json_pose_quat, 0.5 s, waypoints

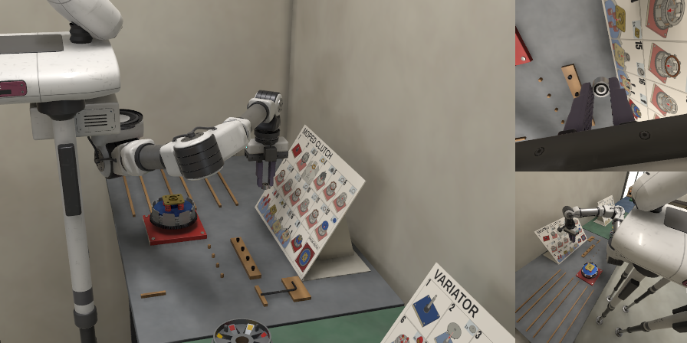R 625 -48 170, -1 -1 -100, 100 -2 -1, 20. Base. Camera 111 -1576 903, 28 87 -40, 95 -30 3
{"arm": {"position": [0.625, -0.048, 0.170], "rotation": [0.002, 0.713, 0.701, -0.006], "gripper": 0.020}, "base": [0.000, 0.000, 0.000]}

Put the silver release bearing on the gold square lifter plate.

{"arm": {"position": [0.623, 0.027, 0.146], "rotation": [0.001, 0.710, 0.704, 0.000], "gripper": 0.000}}
